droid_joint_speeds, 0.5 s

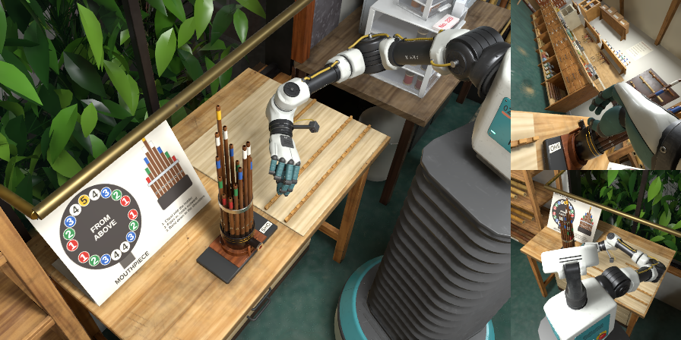R joints -3 59 102 127 -52 -98, 439 -284 157, 51 43 -75, 11 83 55, 12, tips 15 33 124, 23 60 125, 6 60 125, -10 40 66, -21 39 59. Torso joints 360. Base. Camera 873 355 1136, -32 -57 -76, -87 49 0

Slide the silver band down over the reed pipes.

[-0.01, 0.00, 0.02, -0.01, 0.01, 0.01, 0.87, 0.000, 0.000, 0.000, 0.000, 0.000, 0.000, 0.000, 0.000, 0.000, 0.000, 0.000, 0.000, 0.000, 0.000, 0.000, 0.000, 0.044, -0.077, -0.380]
